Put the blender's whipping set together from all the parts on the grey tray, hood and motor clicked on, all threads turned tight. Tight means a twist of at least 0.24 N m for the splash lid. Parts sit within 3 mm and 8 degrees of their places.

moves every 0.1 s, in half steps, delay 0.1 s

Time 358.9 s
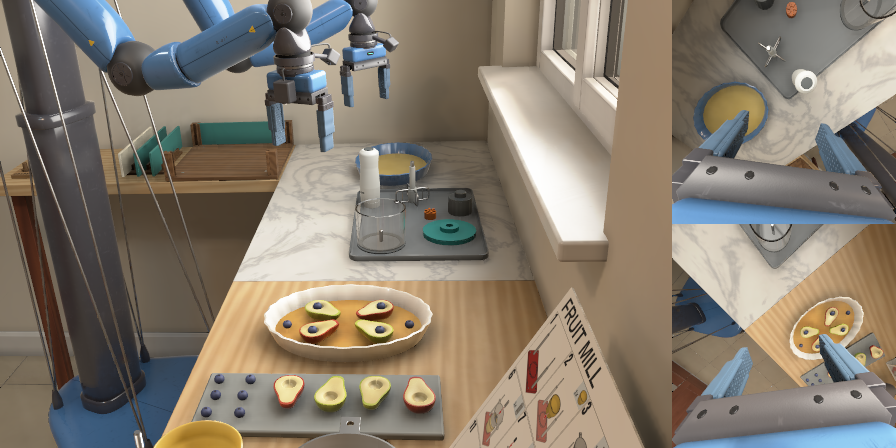C523 R477593556502600501584498446094e402559576 L509605678503600499417502445094e432572684

hold
B501500496
B503498486
B505496473
B507494460
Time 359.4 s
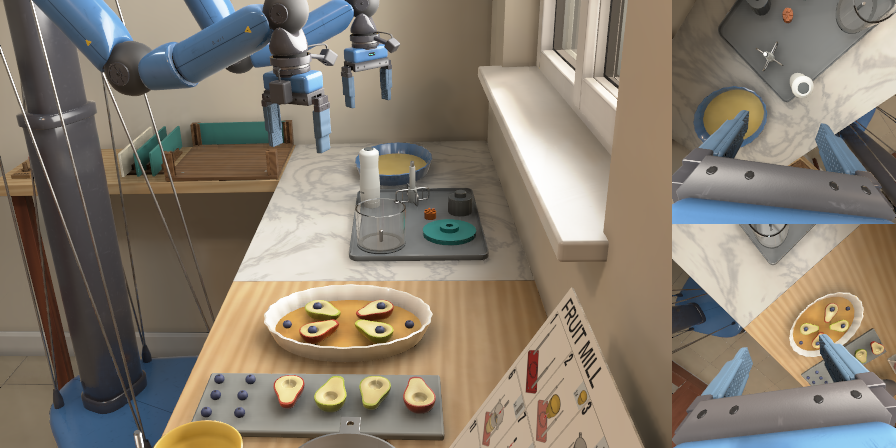C523 R474593551502600500582498443094e400559573 L511605671502600499414502448094e434572679

B510493449
B512492440
B513491433
B513489428
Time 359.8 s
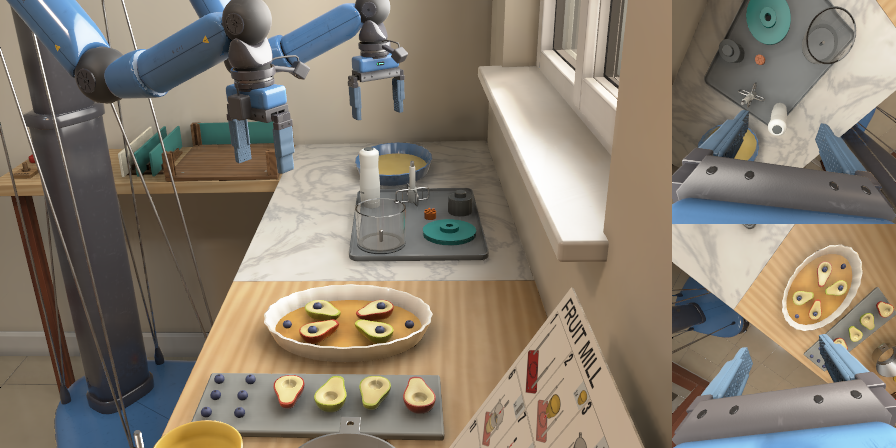C523 R454593520502600500568498427094e388559560 L515605630502600499406502467094e441572659

B513489427
R496498501 B513490428
B513491431
B512491436
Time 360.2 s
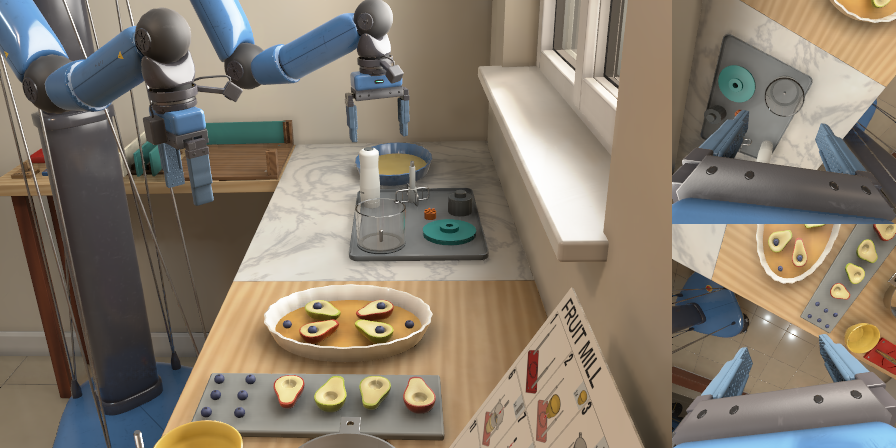C523 R429593497502600500553498415094e370559547 L511605593502600499401502486094e444572632

B510492444
B508494455
B506496467
B504497480
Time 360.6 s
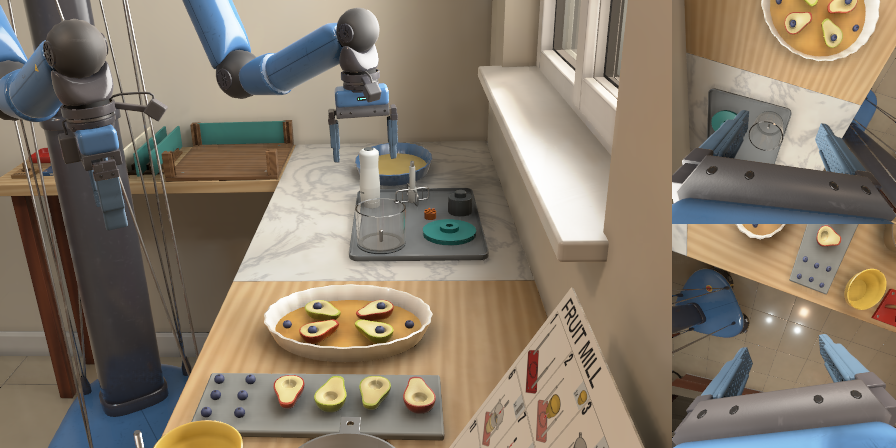C523 R409594483502600499540499408094e358559542 L503605566502600499400502500094e443572615

B502499492
hold
hold
hold
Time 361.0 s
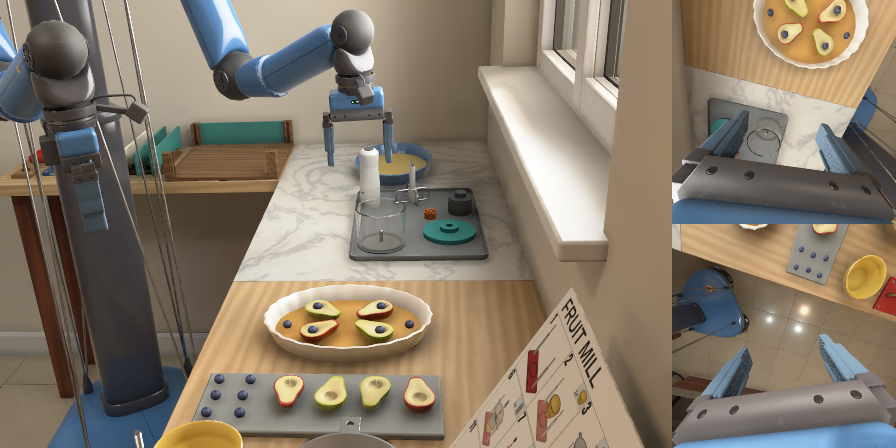C523 R407593483502600499539498408094e356559541 L503605564502600498400502502094e443572613

hold
L497498499
hold
hold
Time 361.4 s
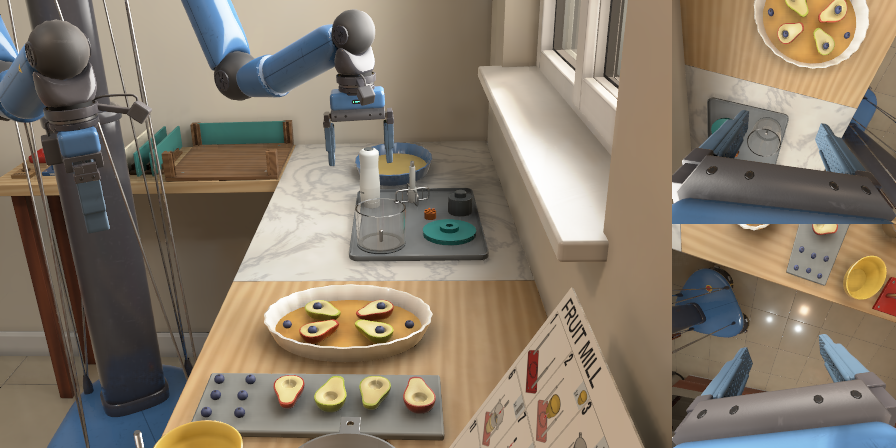C523 R407593482502600499539498408094e356559541 L502605564502600498400502502094e443572613

hold
hold
R500504500 L500504500
R500518500e500518500 L500518500e500518500
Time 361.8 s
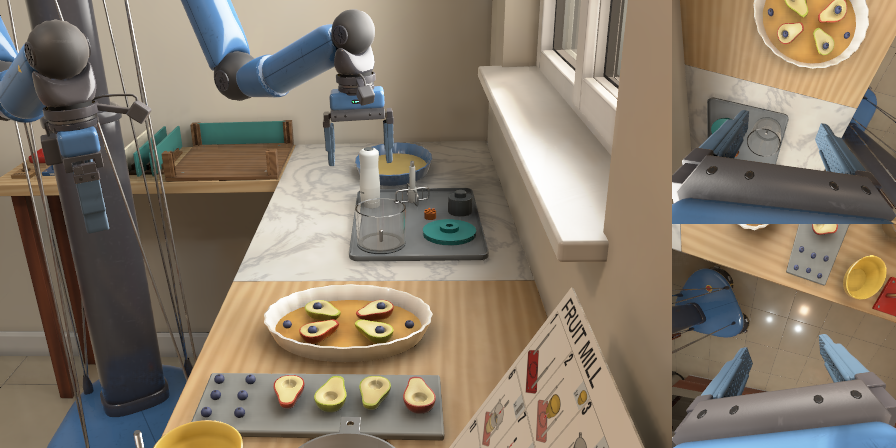C523 R407594482502600499539498408094e356559541 L503606564502600498400502502094e443572613

R498536501e500536500 L498534501e500536500
R498548501e498544501 L500546500e498544501
R500548500e498542501 L502550499e498542501
R500542500e500540500 L500544500e498540501
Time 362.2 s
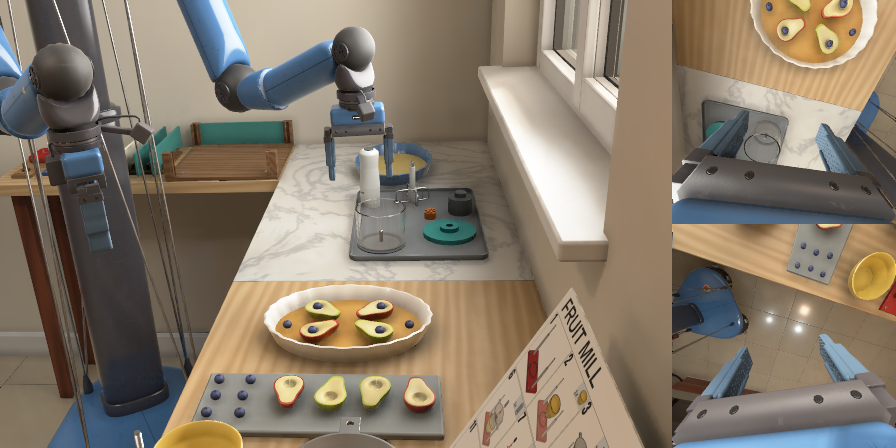C523 R407603483502600499539498408094e356568542 L502615564502600498400502502094e442581613

R500538500e500538500 L498538501e500540500
R500534500e502538499 L498534501e502538499
R500522500e502534496 L500522500e503536498
hold
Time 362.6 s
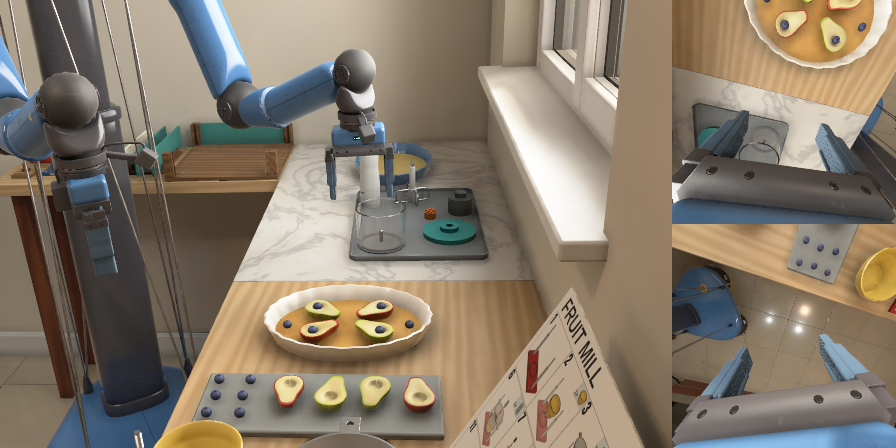C523 R407611482502600499539498408094e356576541 L502622564502600498400502502094e443589613

L500500500
hold
hold
hold
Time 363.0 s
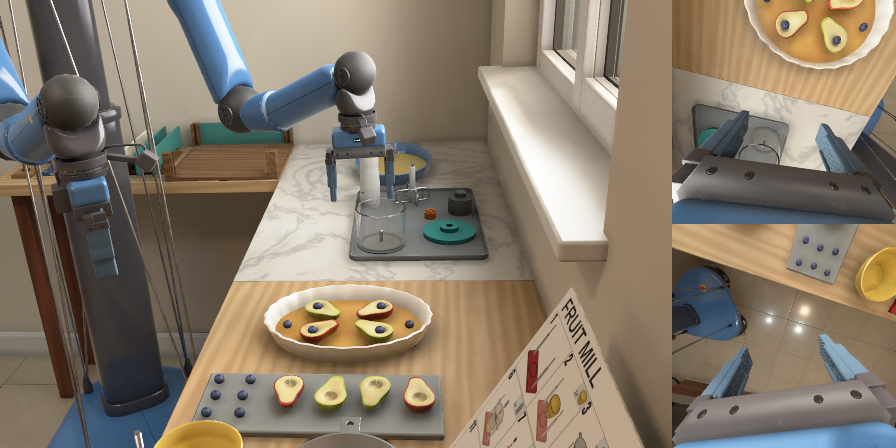C523 R407611482502600499539498408094e357576541 L502622564502600498400502502094e443590613

L507502524497490499460
L515504550496478501460
L520506569494470502460
L523506576493466500500
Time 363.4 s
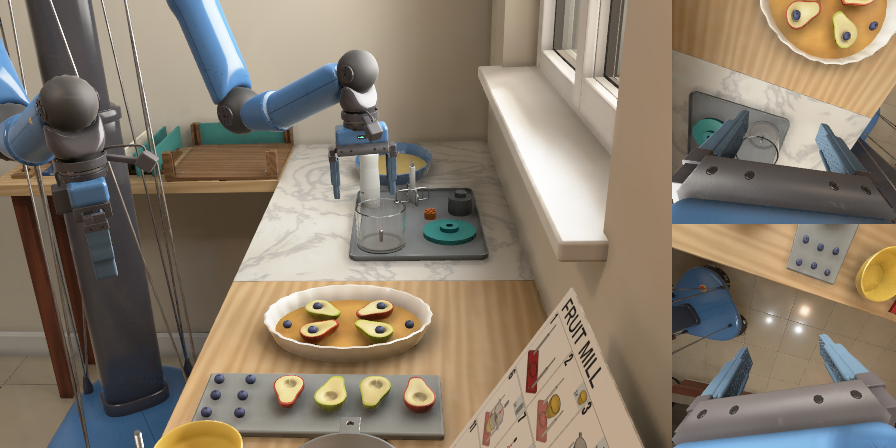C523 R407611482502600499539498408094e356576541 L506623576502600495401501484084e441591618

L523506581493464497460
L523506581493462497460
L522506579493464497471
L524506578493464497500
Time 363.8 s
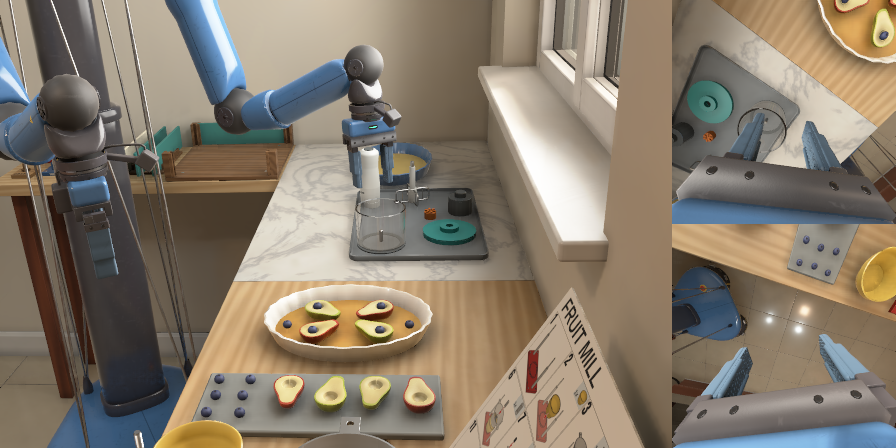C523 R407611483502600499539498408094e356576541 L510624592505599490408501460041e437594627

L525506580495464496500
L525506580495464496500
L523508581495464496500
L526506581495464496500
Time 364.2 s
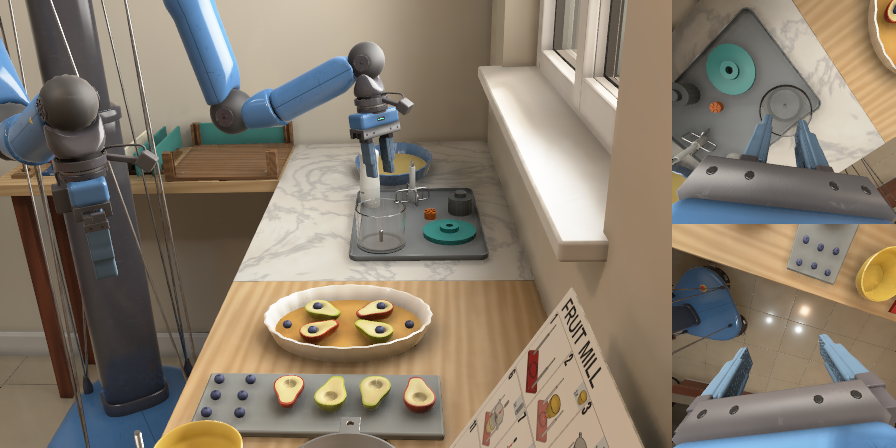C523 R407611482502600499539498408094e356576541 L515626610511599488423501436034e434595632

L525506580495464496500
L525506580497464495500
L524506583497464495500
L524506583496464493500
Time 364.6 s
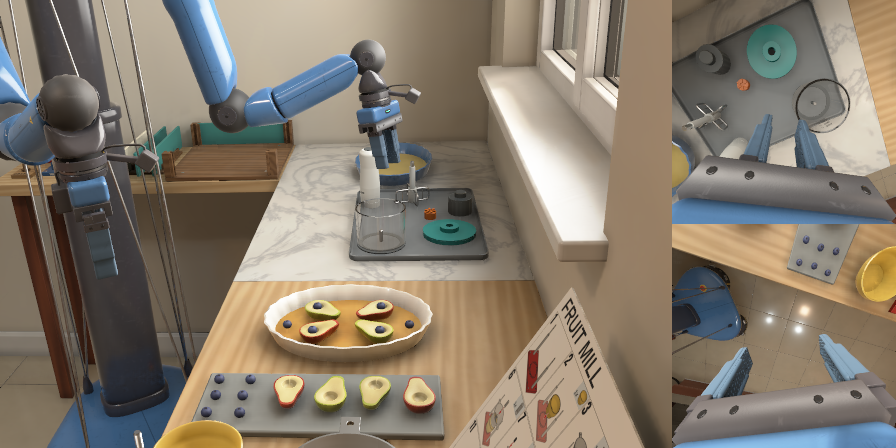C523 R407611482502600499539498408094e356576541 L520627628518598488444500417034e434595636

L526506581497464492500
L526506581498466494500
L526506581498466494500
L526506581497464492500
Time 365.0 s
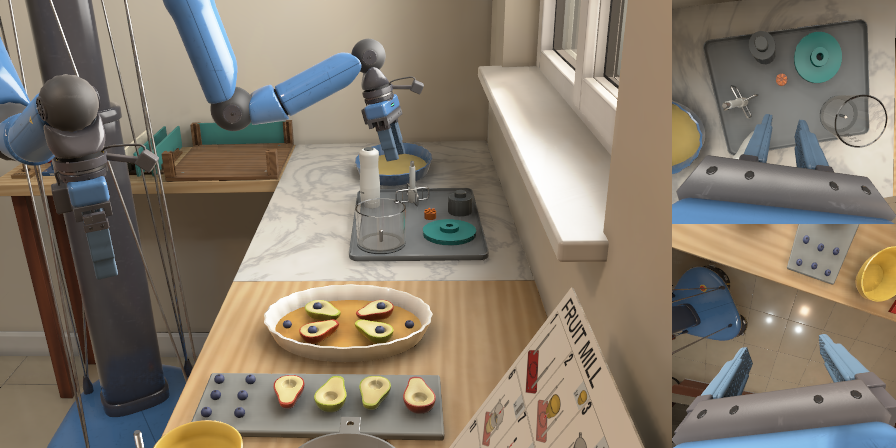C523 R407611482502600499539498408094e356576541 L525629646525596491468500405034e434595640

L526510581497464492500
L525514577500466493500
L522518558501474494500
L516520535501482497500
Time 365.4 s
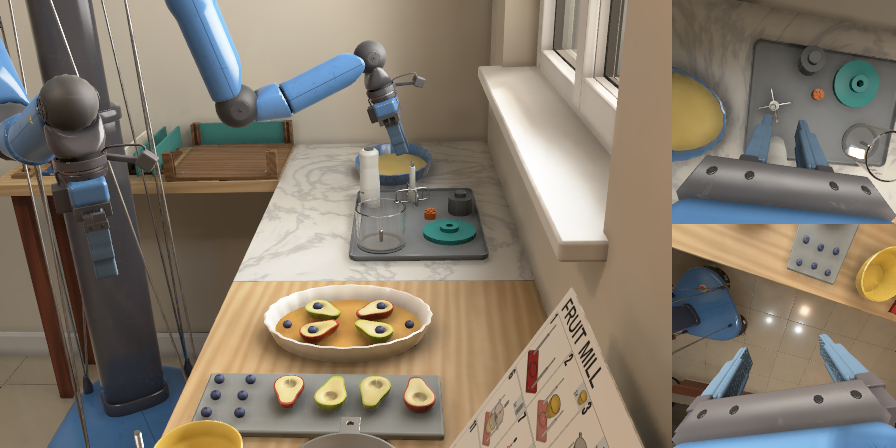C523 R407611483502600499539498408094e356576541 L530632662532595497492500400034e437594643

L508516516
L503508505
L502504499
hold
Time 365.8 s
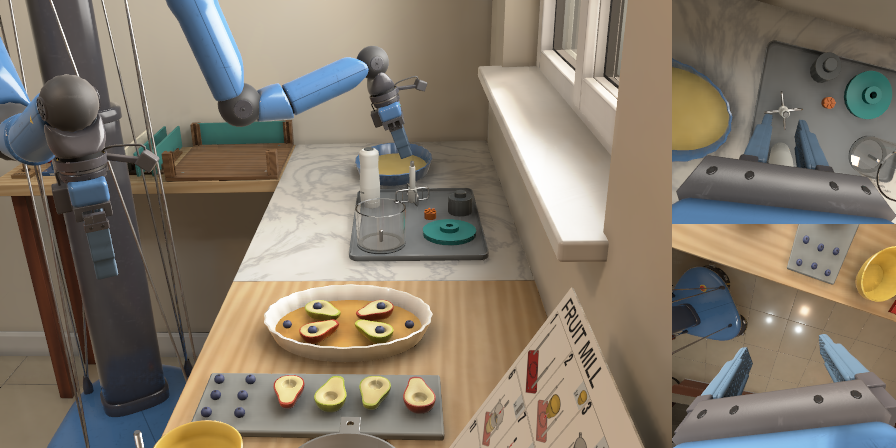C523 R407611482502600499539498408094e356576541 L531635664532595499496500400034e437594643

hold
hold
L508524497499498498500
L518550495
L523562494
